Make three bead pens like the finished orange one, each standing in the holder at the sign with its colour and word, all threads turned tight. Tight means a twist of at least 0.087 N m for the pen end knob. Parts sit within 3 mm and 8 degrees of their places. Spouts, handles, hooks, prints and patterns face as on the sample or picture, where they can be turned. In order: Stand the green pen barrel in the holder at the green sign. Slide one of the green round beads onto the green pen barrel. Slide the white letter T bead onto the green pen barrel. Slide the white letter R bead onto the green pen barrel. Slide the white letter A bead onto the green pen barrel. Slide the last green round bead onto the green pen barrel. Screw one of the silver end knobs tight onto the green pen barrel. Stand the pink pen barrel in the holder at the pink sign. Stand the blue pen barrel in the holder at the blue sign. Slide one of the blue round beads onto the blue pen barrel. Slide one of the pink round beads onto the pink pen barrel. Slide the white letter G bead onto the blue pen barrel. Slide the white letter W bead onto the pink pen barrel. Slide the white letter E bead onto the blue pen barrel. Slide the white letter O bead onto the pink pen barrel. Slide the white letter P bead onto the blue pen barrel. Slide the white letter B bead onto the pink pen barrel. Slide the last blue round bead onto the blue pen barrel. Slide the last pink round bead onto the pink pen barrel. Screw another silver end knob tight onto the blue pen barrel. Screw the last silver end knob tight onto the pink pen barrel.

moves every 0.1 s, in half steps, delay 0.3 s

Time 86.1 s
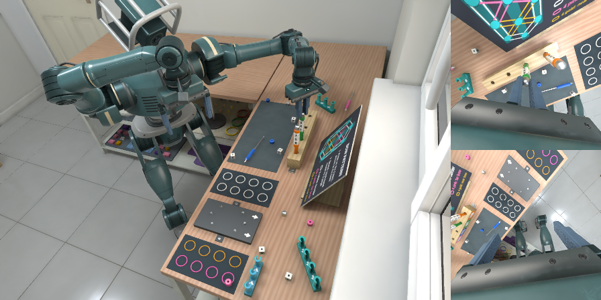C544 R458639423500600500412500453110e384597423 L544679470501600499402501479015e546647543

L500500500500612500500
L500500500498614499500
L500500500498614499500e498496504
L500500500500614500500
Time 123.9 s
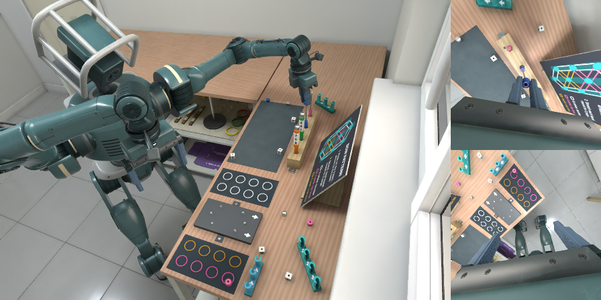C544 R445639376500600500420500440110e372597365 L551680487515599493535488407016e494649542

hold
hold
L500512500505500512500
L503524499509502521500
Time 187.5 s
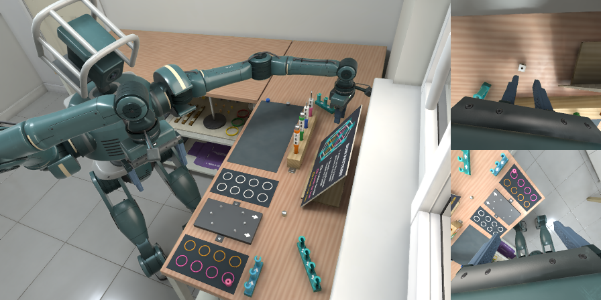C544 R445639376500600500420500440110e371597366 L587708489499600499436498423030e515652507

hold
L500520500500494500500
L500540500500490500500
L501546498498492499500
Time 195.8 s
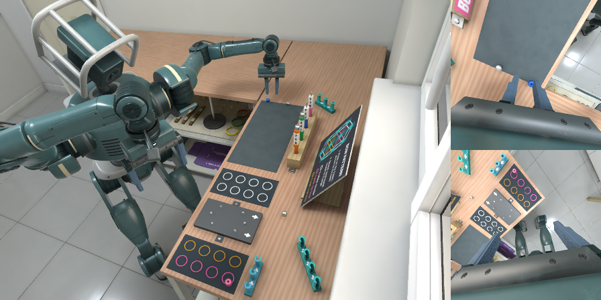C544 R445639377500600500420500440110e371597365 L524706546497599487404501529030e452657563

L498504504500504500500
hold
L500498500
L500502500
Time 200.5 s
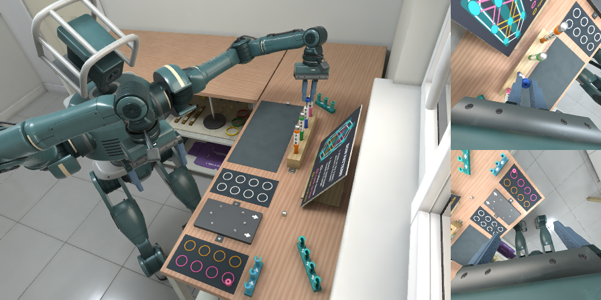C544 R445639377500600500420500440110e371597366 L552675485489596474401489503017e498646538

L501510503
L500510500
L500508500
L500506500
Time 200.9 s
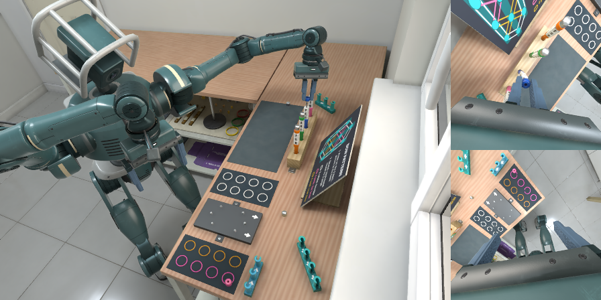C544 R445639376500600500420500440110e371597366 L552676487489596475401489503017e498646539

L500504500
L502504501
L506506501
L506506501
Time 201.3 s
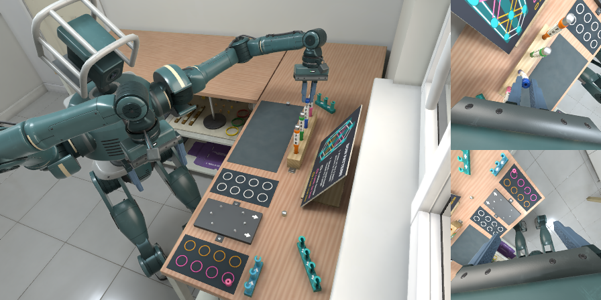C544 R445639376500600500420500440110e371597366 L552678487489596475401489503017e497646539

L502506501
L500508500504500497500
L500508500505500496500
hold
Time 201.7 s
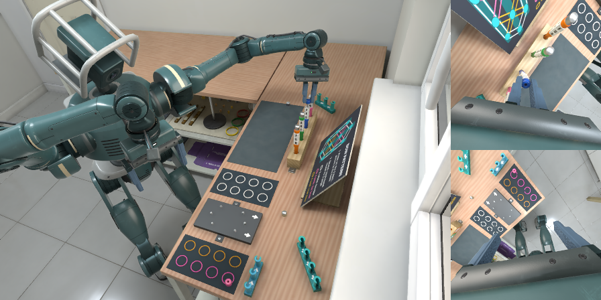C544 R445639376500600500420500440110e371597366 L553679487489596474401489503017e498646539

L500502500501500498500
hold
hold
L496508498510500489500
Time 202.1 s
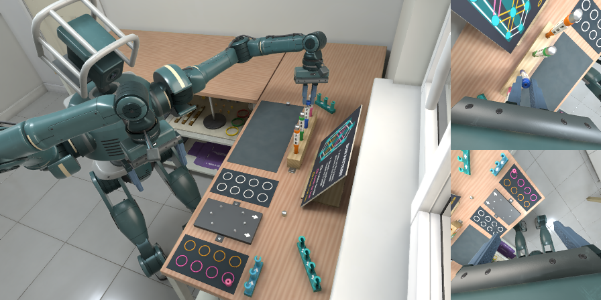C544 R445639376500600500420500440110e371597366 L553680487491597476400491503017e497646539

L494516495518502482513
L496512495514502487500
hold
hold
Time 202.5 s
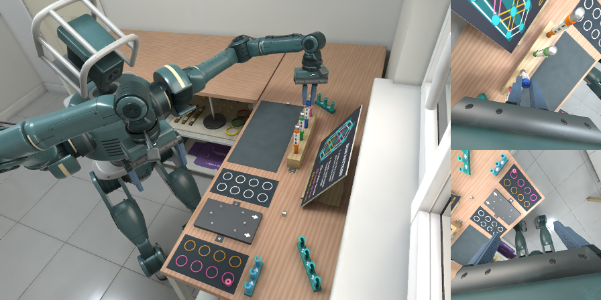C544 R445639377500600500420500440110e371597365 L553682486496598482400496503018e496646540

hold
L498500499
hold
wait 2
L497482492
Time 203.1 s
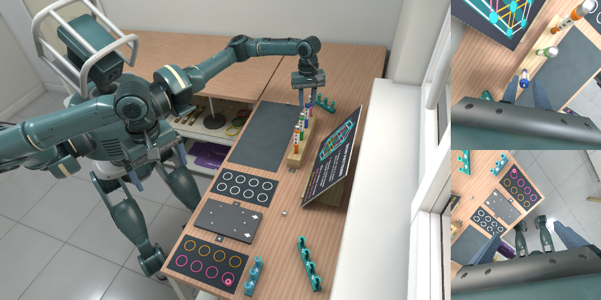C544 R445639377500600500420500440110e371597366 L552683486500599485400500503030e496646540

L494462477
L487448451
L481442429
L471454413
L462472404
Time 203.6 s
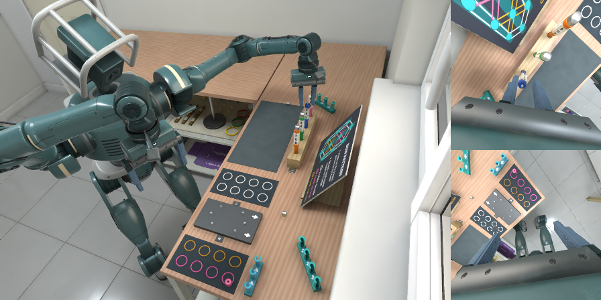C544 R445639377500600500420500440110e371597366 L551677482500599485400500503030e497646539

L454492402
L451506404
L450518406
L447526407
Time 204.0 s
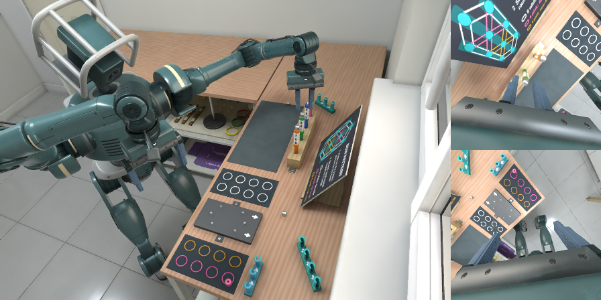C544 R445639376500600500420500440110e371597366 L543669461500599486400500503030e507647526

Re502500501 L446530409e522500448
L446532409
L447532411
L447536411
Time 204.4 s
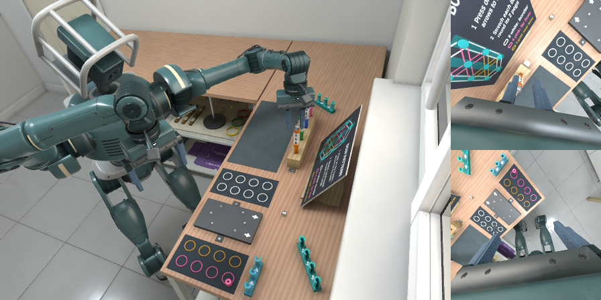C544 R445639377500600500420500440110e371597366 L531674441499599486400500503030e512648516

L447538411
L446538413
L444538412
L447536411e505510417
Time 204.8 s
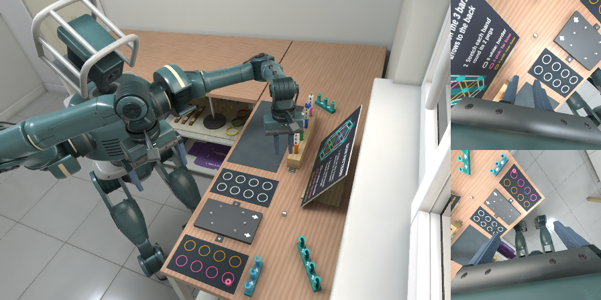C544 R445639376500600500420500440110e371597366 L520682422499599486400500503030e517650501

L447534411e501508417
L447534411
L445534411
L447532411
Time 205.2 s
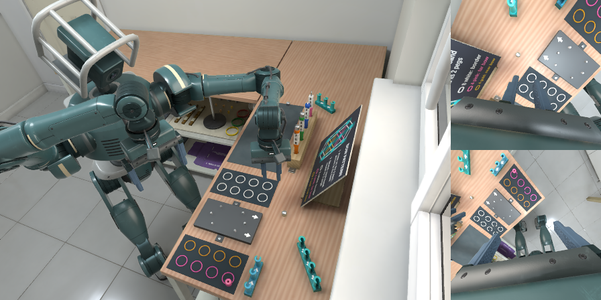C544 R445639376500600500420500440110e371597366 L508690403499599486400499503030e518652483

L446532409
L446530409
L446530409
L446528409e456502412
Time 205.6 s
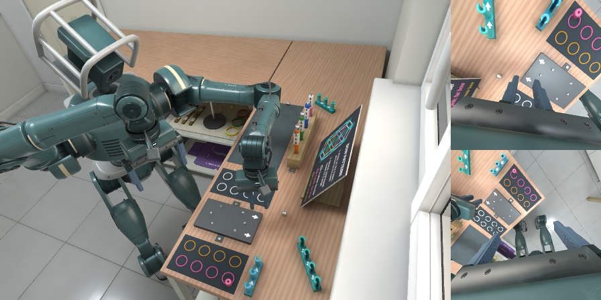C544 R445639377500600500420500440110e372597366 L497697383499599486400499503030e514656463

L448526410
L448524410
L450524411
L451522416
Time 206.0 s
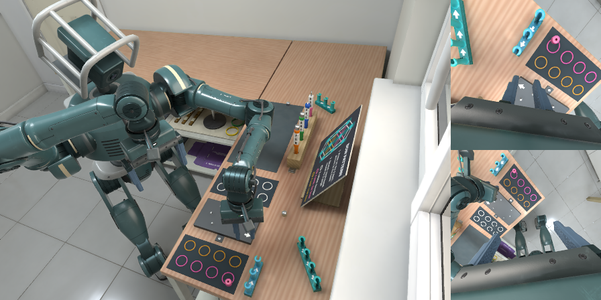C544 R445639377500600500420500440110e371597366 L485703363498599486400499503030e504657443

L463518433
L476512456
L489504478
hold
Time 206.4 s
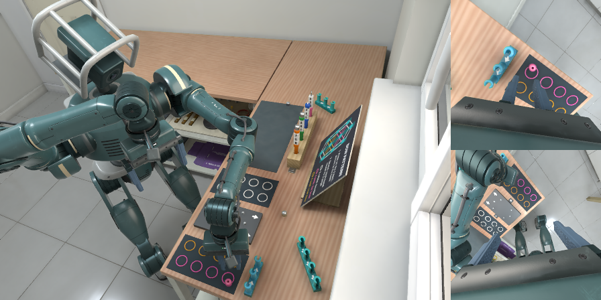C544 R445639376500600500420500440110e371597366 L475708346498599486400499503030e490658427

hold
hold
L501522498
L501542498
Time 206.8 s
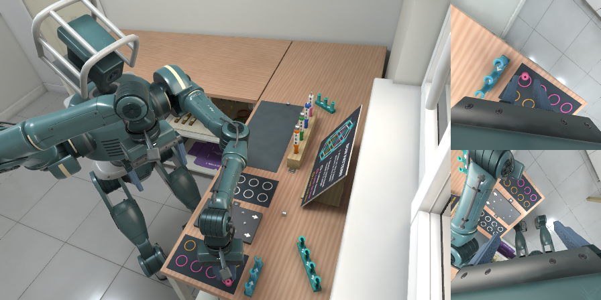C544 R445639377500600500420500440110e372597366 L473708343498599486400499503030e487658425

L501546498
L500538500
L500522500
hold
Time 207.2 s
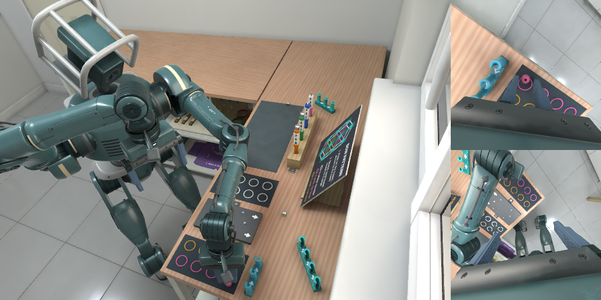C544 R445639376500600500420500440110e371597366 L473715343498599486400499503030e486661425

hold
L500500500500500500470
hold
hold
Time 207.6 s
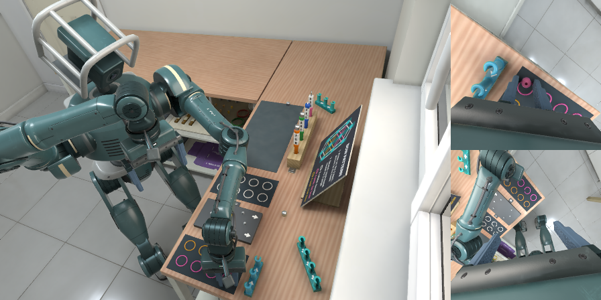C544 R445639376500600500420500440110e371597366 L473718343498599485400499503030e486663425

hold
hold
hold
L503478506e511486506
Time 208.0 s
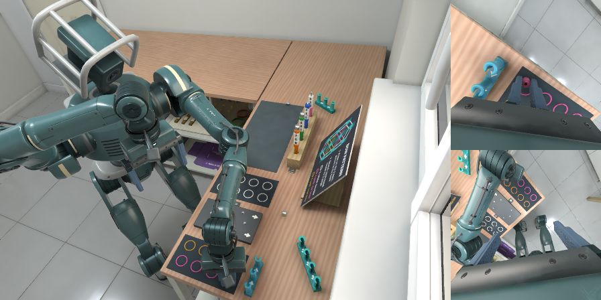C544 R445639376500600500420500440110e371597366 L473718343498599485400499503017e486663425

L509458518e526476516
L523444542e551472540
L536440566499498502500e569478558
L546436580
L547436583498500504500
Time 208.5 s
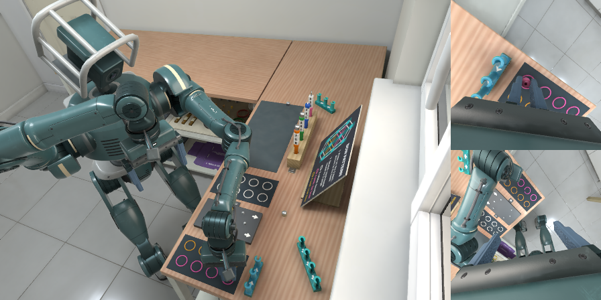C544 R445639376500600500420500440110e371597366 L475710347499599485400499503017e491659429

L547438583
L546442585
L547444588499500502500
L549446591498500504500
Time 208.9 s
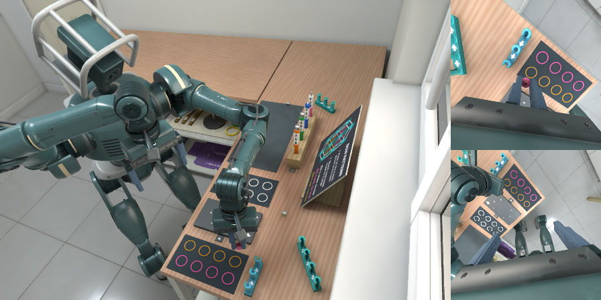C544 R445639376500600500420500440110e371597366 L485697364497599483400498503017e506655445

L549452591e534480590
L551456592499500502500
L550462594498500504500
L552466595
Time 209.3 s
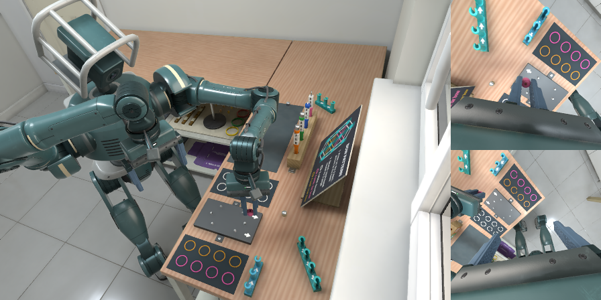C544 R445639376500600501420500440110e371597366 L496685384496598482400497503017e515651464

L553470598501500503500
L551474597499500502500
L553478598498500504500
L553482598498500504500
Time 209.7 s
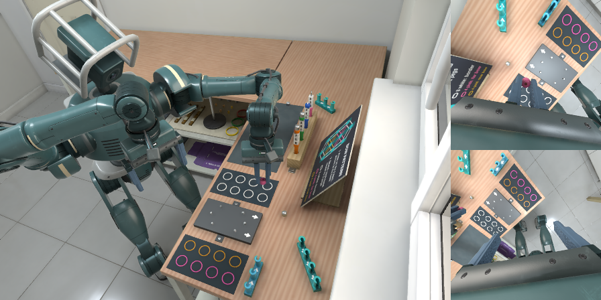C544 R445639377500600501420500440110e371597366 L507678404495598480400495503017e518650485

L552484599
L550486598499500502500
L552488599499500502500
L555490598499500502500
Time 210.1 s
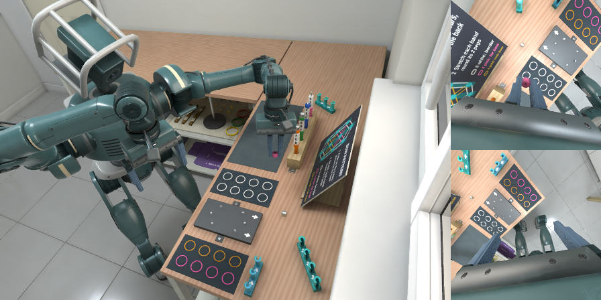C544 R445639376500600501420500440110e371597366 L516674423493597479400493503017e516649501

L554492600498500504500
L553492598
L555494598499500502500
L553498598
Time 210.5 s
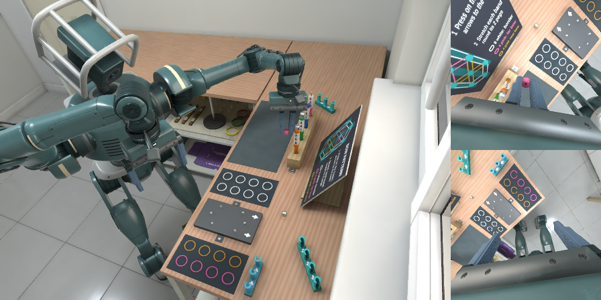C544 R445639377500600501420500440110e371597366 L529671447491597477400492503017e508647524

L555500598499498502500
L555502598
L555506598500500500500e482502527
L556512597500500500500
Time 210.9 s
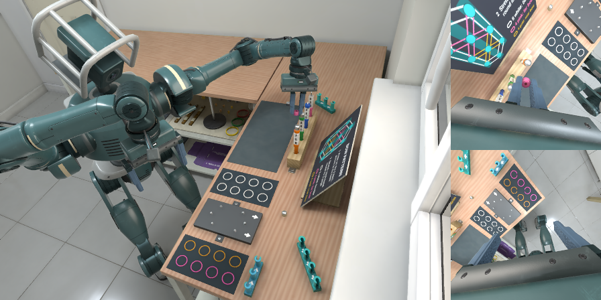C544 R445639377500600500420500440110e371597366 L541671468490596476401490503017e501646534

L556514592
L552514586500500500500
L541510569
L528506546
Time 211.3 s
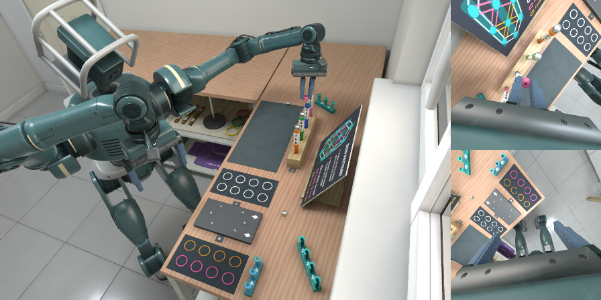C544 R445639377500600500420500440110e371597366 L553673489489596475401489503017e498646538

L514502521
L504502505500500500500
hold
hold
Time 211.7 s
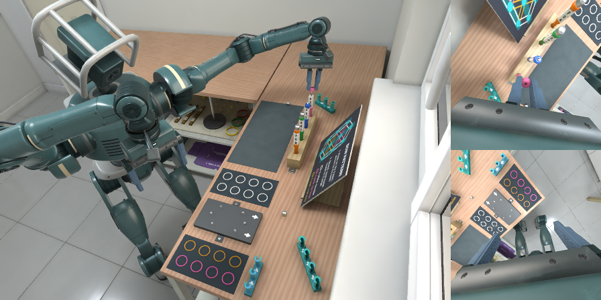C544 R445639377500600500420500440110e371597366 L560674500489596475401490503017e498645538

L500500500
L500500504
L500502509
L501504512
L502504510
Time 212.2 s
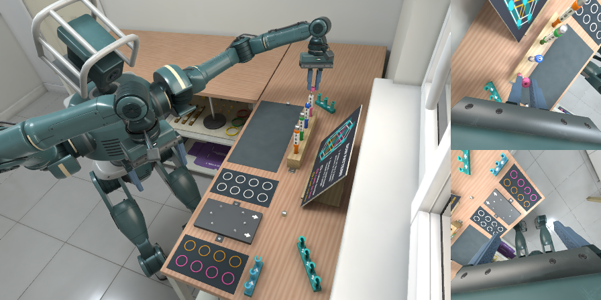C544 R445639376500600500420500440110e371597366 L560674500489596475401490503017e498645538

L502504510
L502504510
L501506507
L501508503
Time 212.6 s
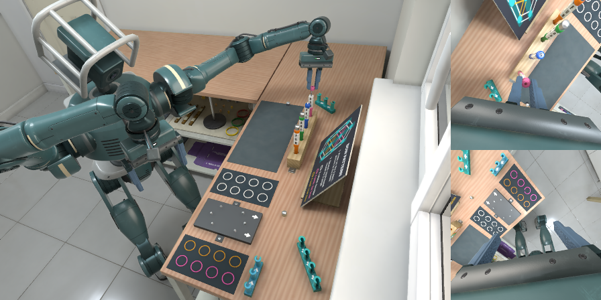C544 R445639377500600500420500440110e371597366 L560675502489596475401490503017e498645538

L500508500
L498508499
L499506502
L500504500
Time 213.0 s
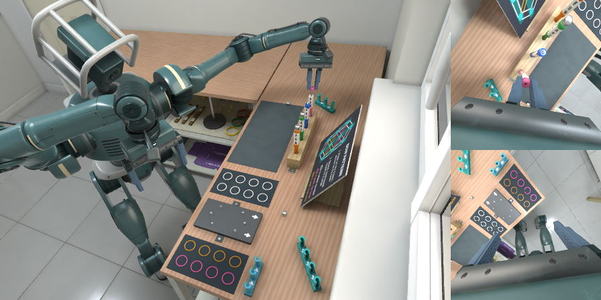C544 R445639376500600500420500440110e371597366 L560677503489596475401490503017e497645539

L503504499
L504506500
L506508501
L504508502
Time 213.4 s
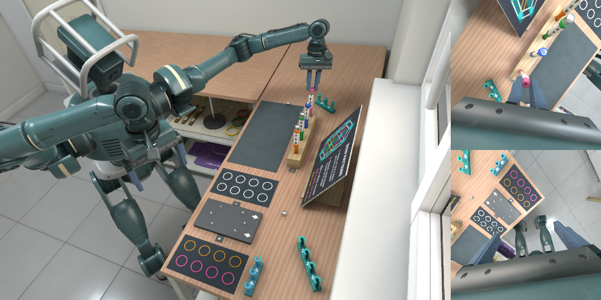C544 R445639376500600500420500440110e371597366 L560678503489596474401490503017e497645539

L500508500504500497500
L500508500505500496500
L500504500
L500502500501500498500
